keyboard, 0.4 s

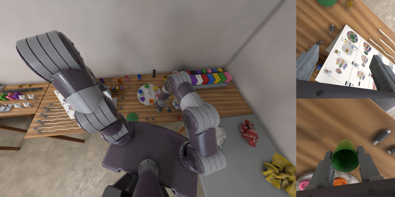R 106 824 352, 0 100 1, -64 0 -77, 42. L -308 580 334, -1 100 0, -82 -1 -57, 94. Base. Camera 911, 0 87 49, 100 0 0

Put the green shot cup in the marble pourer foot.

R> d19 r2 x10
